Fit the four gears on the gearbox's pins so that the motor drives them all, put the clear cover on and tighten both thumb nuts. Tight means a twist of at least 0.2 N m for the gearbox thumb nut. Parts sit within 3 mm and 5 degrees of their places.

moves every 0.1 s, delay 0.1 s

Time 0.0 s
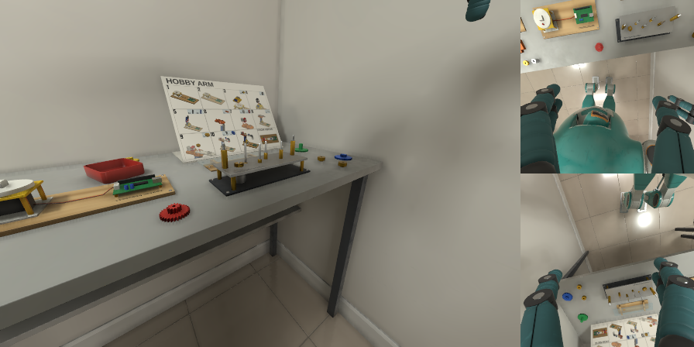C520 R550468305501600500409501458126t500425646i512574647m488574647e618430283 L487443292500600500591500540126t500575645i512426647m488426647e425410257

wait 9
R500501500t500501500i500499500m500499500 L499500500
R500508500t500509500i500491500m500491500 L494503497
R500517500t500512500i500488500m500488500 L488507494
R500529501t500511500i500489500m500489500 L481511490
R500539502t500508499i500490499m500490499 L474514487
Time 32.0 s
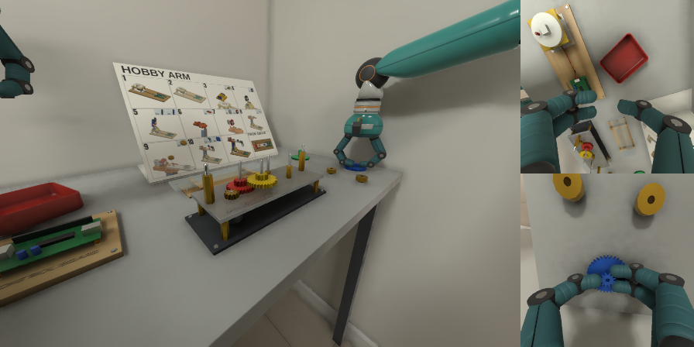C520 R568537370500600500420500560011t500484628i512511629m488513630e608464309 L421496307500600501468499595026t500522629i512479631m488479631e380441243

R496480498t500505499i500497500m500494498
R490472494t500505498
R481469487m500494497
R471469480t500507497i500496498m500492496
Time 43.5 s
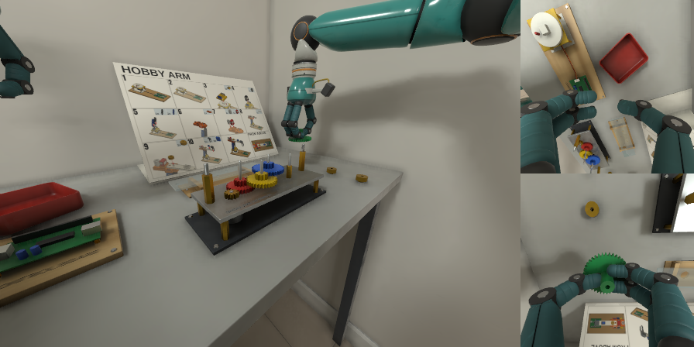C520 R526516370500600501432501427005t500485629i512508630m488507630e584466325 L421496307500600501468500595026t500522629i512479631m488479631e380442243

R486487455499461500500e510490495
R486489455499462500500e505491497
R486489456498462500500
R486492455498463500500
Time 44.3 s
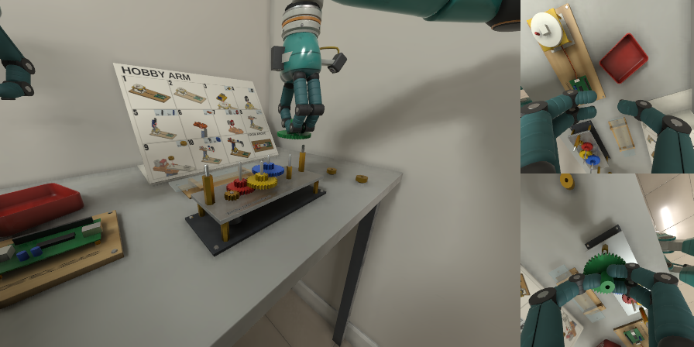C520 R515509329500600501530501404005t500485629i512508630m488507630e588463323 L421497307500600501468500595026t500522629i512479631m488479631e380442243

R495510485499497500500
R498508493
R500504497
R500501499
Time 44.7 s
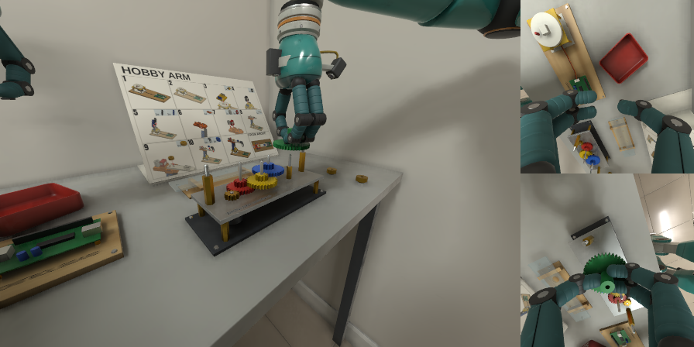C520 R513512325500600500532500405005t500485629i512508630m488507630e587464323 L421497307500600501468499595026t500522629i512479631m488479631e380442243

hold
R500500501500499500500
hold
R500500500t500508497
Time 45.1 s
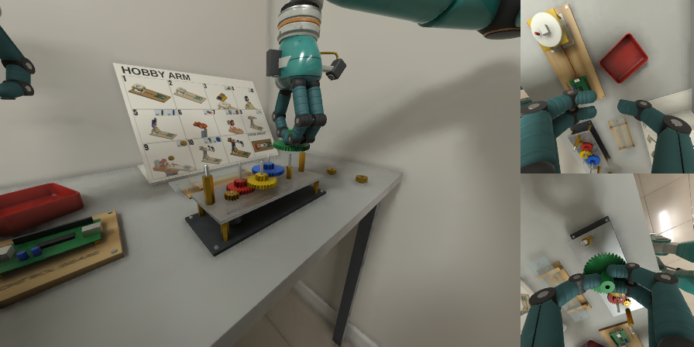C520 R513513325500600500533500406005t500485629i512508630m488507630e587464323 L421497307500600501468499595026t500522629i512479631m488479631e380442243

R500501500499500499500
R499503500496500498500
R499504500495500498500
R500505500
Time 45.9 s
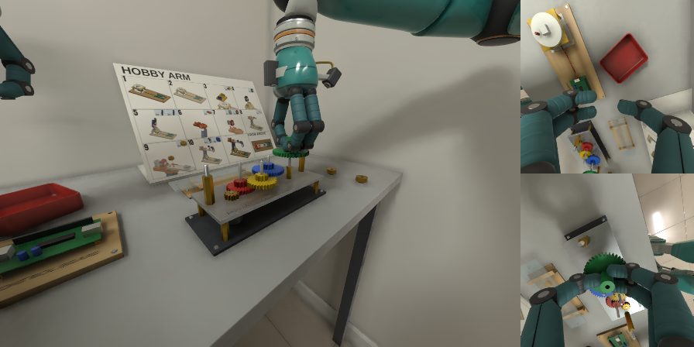C520 R513516325502600495533494406005t500486629i512508631m488507631e586466324 L421497307500600501468499595026t500522629i512479631m488479631e380442243

R500505500
R500505500
R500505500
R500505500
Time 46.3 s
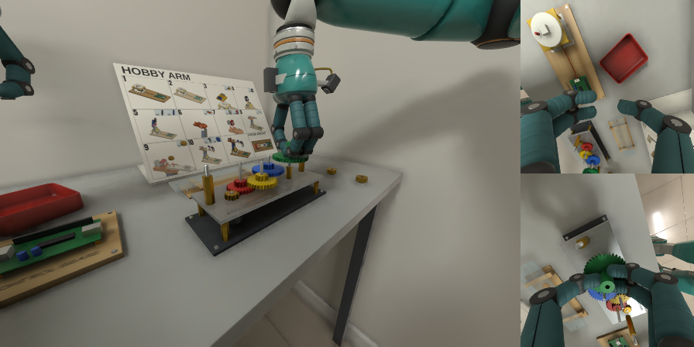C520 R513518325502600495533494406005t500486629i512508631m488507631e586467324 L421497307500600501468499595026t500522629i512479631m488479631e380442243

R500505500
R500505500
R500505500
R501505500t500507497i500491494m500491494
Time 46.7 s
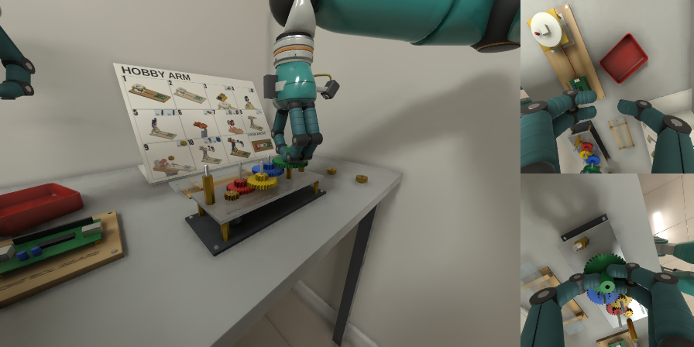C520 R513520325502600495533494406005t500486629i512508631m488507631e586469324 L421497307500600501468499595026t500522629i512479631m488479631e380442243

R501504500
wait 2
R500500500t500506498i500493496m500493496
R500499500t500502500i500498499m500498499
R500498500t500499500i500501500m500501500
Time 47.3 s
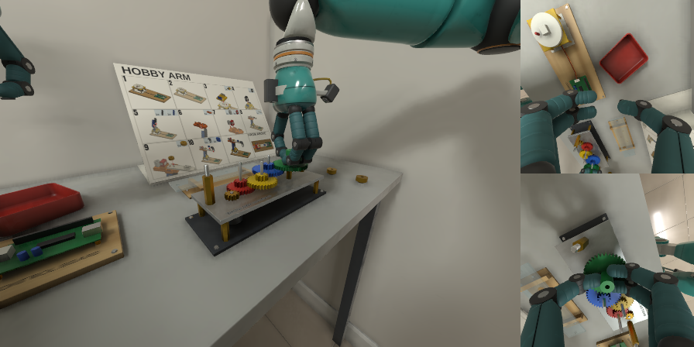C520 R513521325502600495533494406005t500485629i512508631m488507631e586469324 L421497307500600501468499595026t500522629i512479631m488479631e380442243

R500496500t500498500i500502500m500502500
R500491500t500497499i500503499m500503499e501492500
R499485501t500496500i500504500m500504500
R494479504t500489500i500515499m500516499
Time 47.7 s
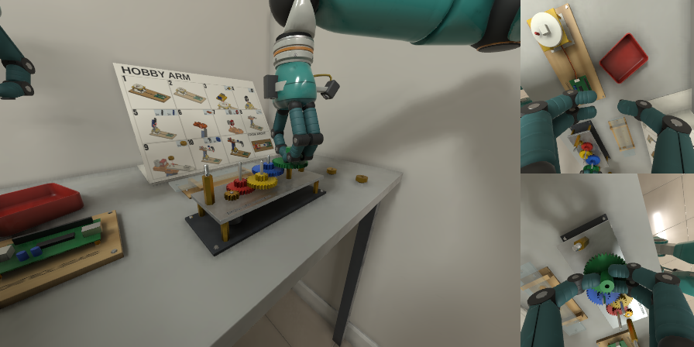C520 R513519325502600495533494406009t500483630i512510631m488509631e586467324 L421497307500600501468499595026t500522629i512479631m488479631e380442243

R486476508500498500500t500483502i500519500m500522500
R472482515501493500500t500483508i500526511m500527511
R460491522502488501500t500480515i500522516m500522516
R455501524502485501500t500487513
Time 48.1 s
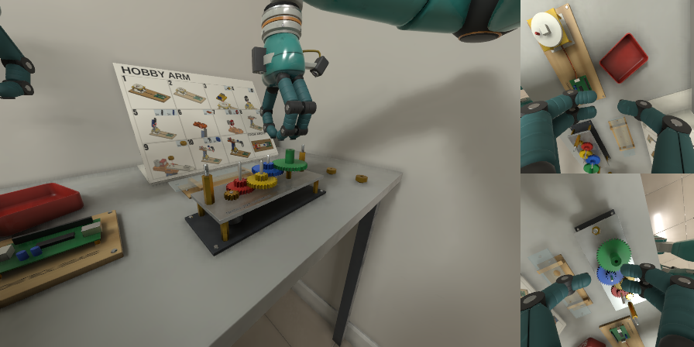C520 R504510330502600496540495408052t500465635i512533637m488534637e573465328 L421496307500600501468499595026t500522629i512479631m488479631e380442243

R454507525502484501500i500507506
R458512523502486501500m500501502
R464517520502488501500
R473519515502491501500
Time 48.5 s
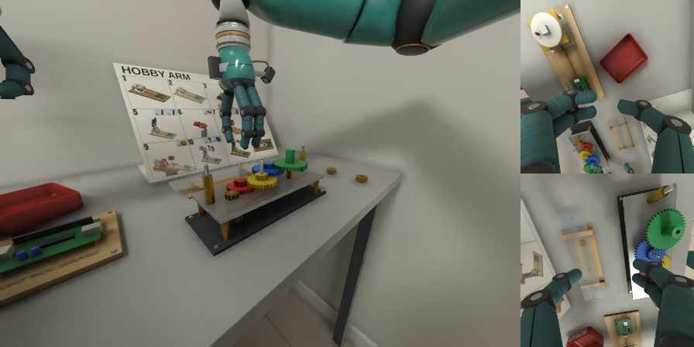C520 R487512339502600497557497418072t500454645i512544646m488544646e558468330 L421496307500600501468499595026t500522629i512479631m488479631e380442243

R481519510501494501500
R490517506
R496513503501499501500
R499507501
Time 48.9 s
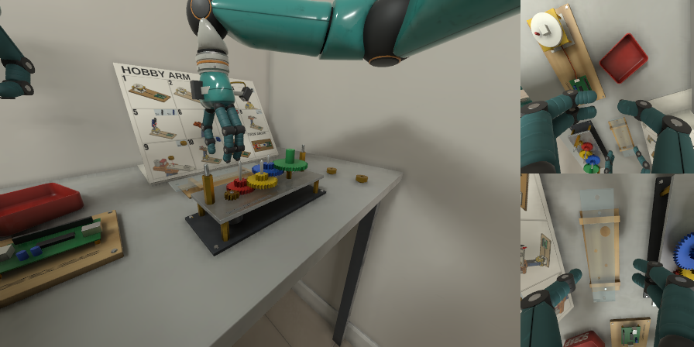C520 R478520344501600498565498424072t500455645i512544646m488544647e550472330 L421496307500600501468499595026t500522629i512479631m488479631e380442243

hold
hold
hold
R500503501
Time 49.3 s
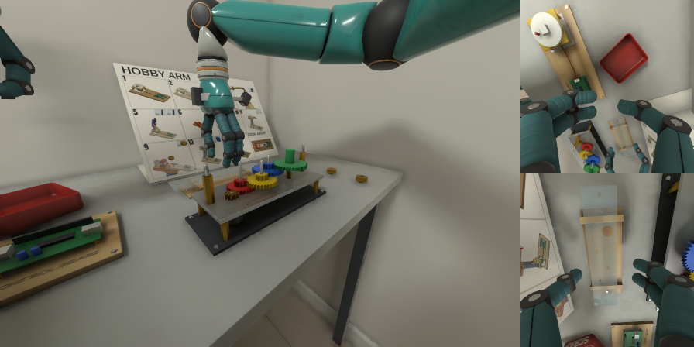C520 R478522345501600499565499424072t500455645i512544646m488544647e550473330 L421496307500600501468499595026t500522629i512479631m488479631e380442243

R499506503
R499509504e499501500
R499510504500501500500e499501500
R500509503
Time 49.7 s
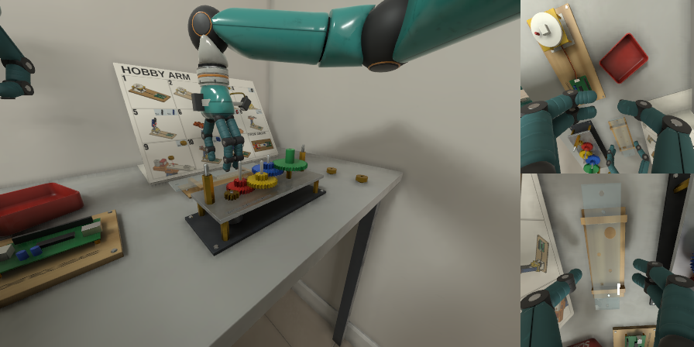C520 R477525346501600499565499424072t500455645i512544646m488544647e549474330 L421496307500600501468500595026t500522629i512479631m488479631e380442243

R500510502
R500510502
R500510501
R500508500
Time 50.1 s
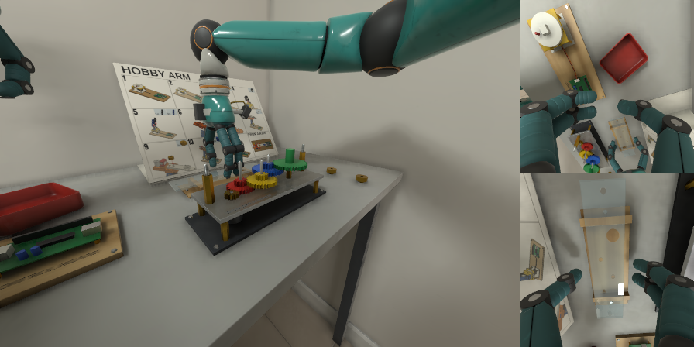C520 R477529347501600499564499423072t500455645i512544646m488544647e549475330 L421496307500600501468499595026t500522629i512479631m488479631e380442243

R500506500
R500504500
R500503500
hold
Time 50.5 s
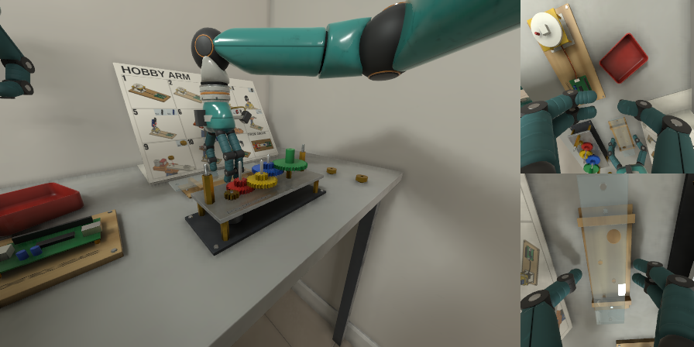C520 R477532347501600499564499423072t500455645i512544646m488544647e549477330 L421496307500600501468499595026t500522629i512479631m488479631e380442243

hold
hold
Rt500514500i500490500m500489500
Rt500511502i500493502m500491501
Rt500510501i500492501m500492501
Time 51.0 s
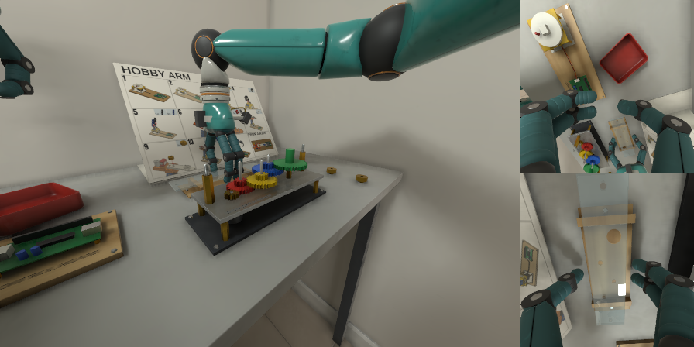C520 R477532347501600499564499423062t500461646i512540647m488540647e549477330 L421496307500600501468499595026t500522629i512479631m488479631e380442243

Rt500510501i500492501m500492501
Rt500511500i500491500m500492500
Rt500511500i500491500m500491500
Rt500513499i500490500m500490500
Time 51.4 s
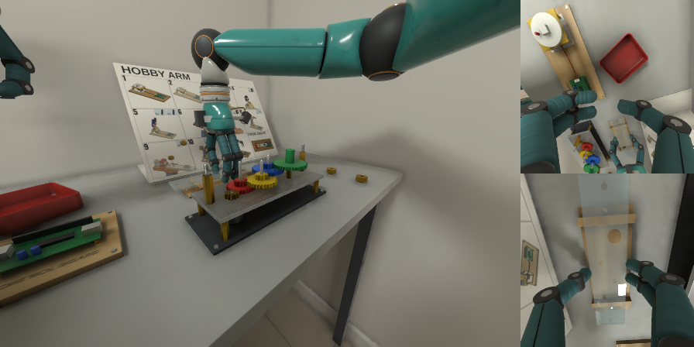C520 R477532347501600499564499423048t500469648i512534648m488534648e549477330 L421496307500600501468499595026t500522629i512479631m488479631e380442243

Rt500514498i500490499
hold
Rm500490498
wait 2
R500493500
R501484498
R506472493500500500500
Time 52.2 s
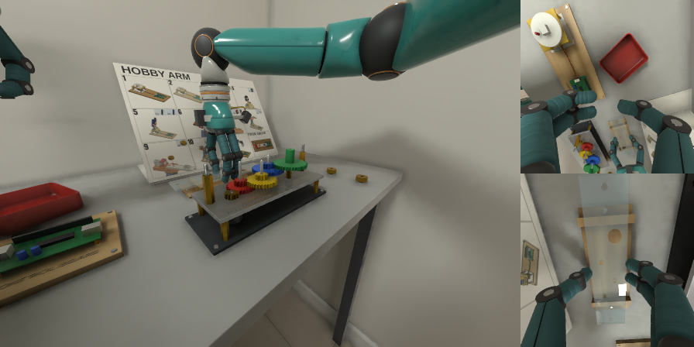C520 R477531347501600499564499423047t500470648i512534649m488534649e549476330 L421496307500600501468499595026t500522629i512479631m488479631e380442243

R513466486
R522464475
R530467466499499500500
R534473462e534484498
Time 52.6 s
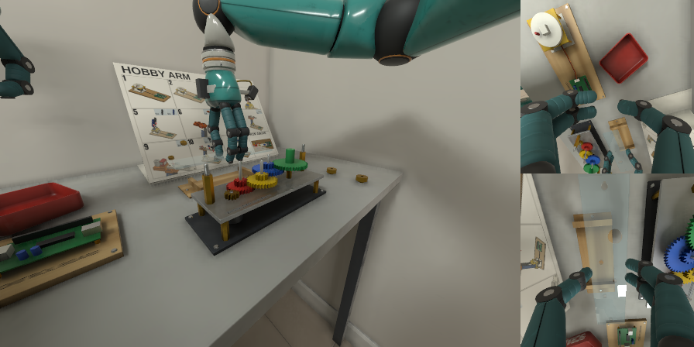C520 R485515338501600500565499424047t500470648i512534649m488534649e559469330 L421496307500600501468499595026t500522629i512479631m488479631e380442243

R533480463499499500500
R529488467
R524495473
R516503481
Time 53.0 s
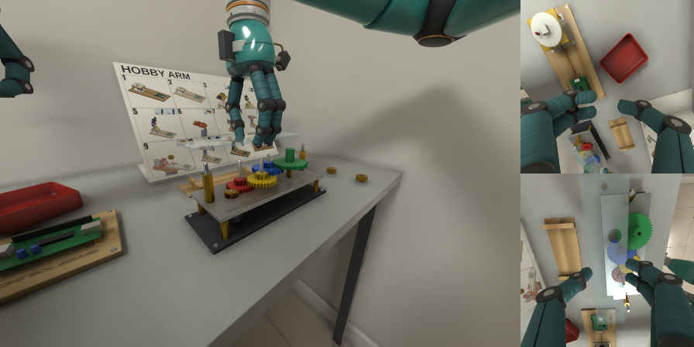C520 R498507323500600500566500425047t500470648i512534649m488534649e572464329 L421496307500600501468499595026t500522629i512479631m488479631e380441243

R509507489
R504505496
hold
hold
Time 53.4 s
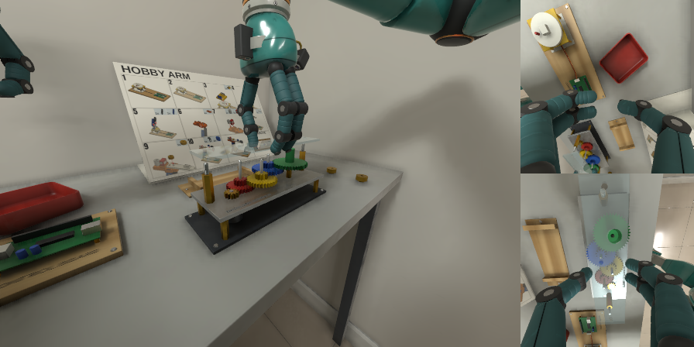C520 R502509319501600499565499424047t500470648i512534649m488534649e574465328 L421496307500600501468499595026t500522629i512479631m488479631e380441243

R499501500
R499502500
R499503501501500500500
R499503501
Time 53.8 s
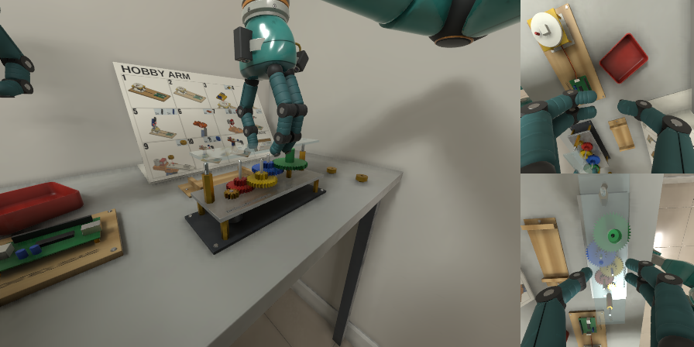C520 R502510319501600499565499424047t500470648i512534649m488534649e574465328 L421496307500600501468499595026t500522629i512479631m488479631e380441243

hold
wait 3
R500501500
R500502500500499500500
R500503500
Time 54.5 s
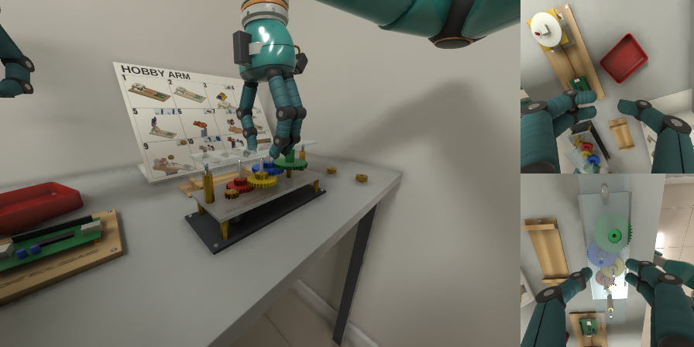C520 R502511319501600500566499424047t500470648i512534649m488534649e574466328 L421496307500600501468499595026t500522629i512479631m488479631e380441243

R500504500
R500505500
R500505500
R500505500
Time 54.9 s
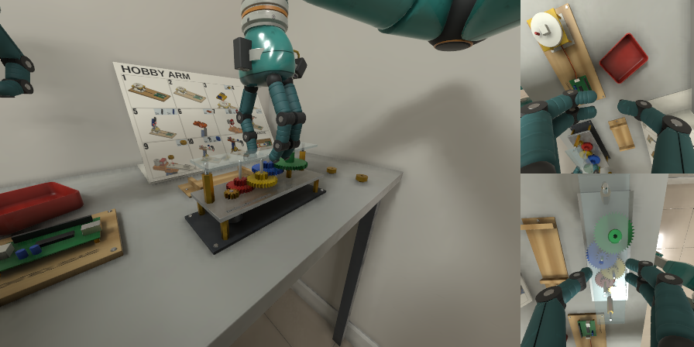C520 R501513319501600500566499425047t500470648i512534649m488534649e574467328 L421496307500600501468499595026t500522629i512479631m488479631e380441243

R500505500
R500505500
R500503500
hold
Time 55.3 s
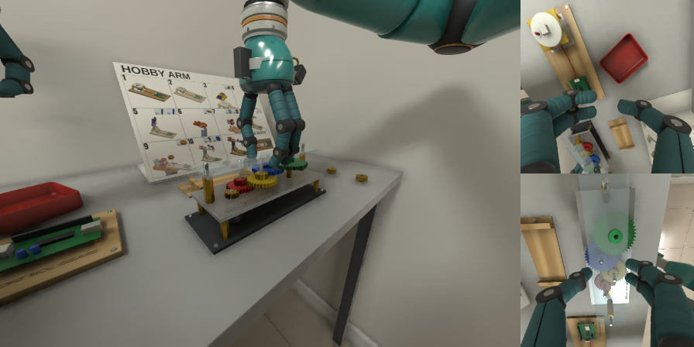C520 R501515319501600500566499425047t500470648i512534649m488534649e574468328 L421496307500600501468499595026t500522629i512479631m488479631e380441243

hold
Rt500486500i500512500m500512500
R500500500t500484500i500513500m500513500
Rt500482500i500513500m500513500
Rt500488498i500507499m500507499
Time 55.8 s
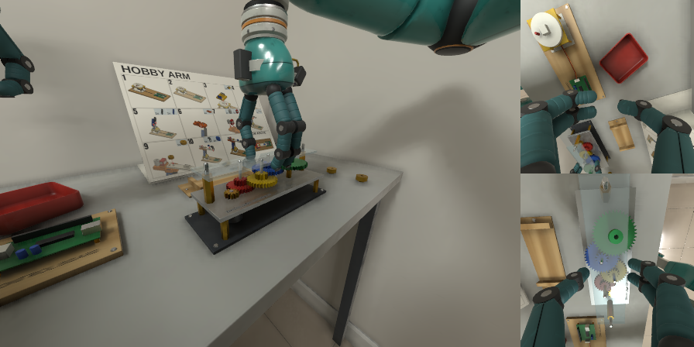C520 R501515319501600500566499425062t500461649i512541649m488541649e574468328 L421496307500600501468499595026t500522629i512479631m488479631e380441243

Rt500495497i500500498m500500498
Rt500500498
Rt500503499
hold
